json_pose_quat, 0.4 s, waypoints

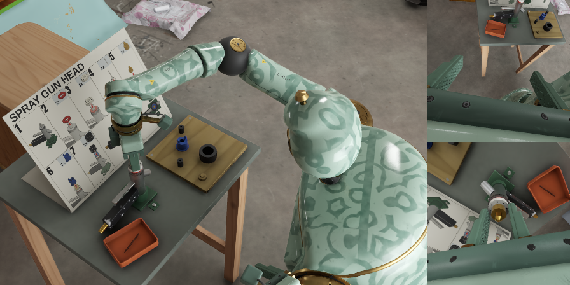R 603 -64 156, 0 0 -100, -49 87 0, 31. L 276 272 317, 61 -45 -65, -59 -80 -1, 110. Base. Camera 213 651 1125, 17 -64 -75, -96 -27 1
{"right": {"position": [0.603, -0.064, 0.156], "rotation": [0.002, -0.256, 0.967, 0.000], "gripper": 0.031}, "left": {"position": [0.276, 0.272, 0.317], "rotation": [0.128, 0.862, -0.286, 0.398], "gripper": 0.110}, "base": [0.000, 0.000, 0.000]}

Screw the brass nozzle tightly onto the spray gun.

{"right": {"rotation": [0.001, -0.493, 0.870, 0.000]}}
